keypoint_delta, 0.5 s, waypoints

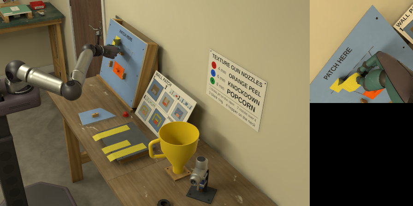R -241 966 2196, 5 21 98, 96 26 -11, 0, tips 14 40 124, 23 51 126, 6 52 124, -10 43 56, -22 42 51. Base. Camera 1334, 0 53 85, 100 -1 0

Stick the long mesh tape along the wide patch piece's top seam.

R430482503499500500499500500t499511496i498491496m499498499r500499500l500500500 B500500500
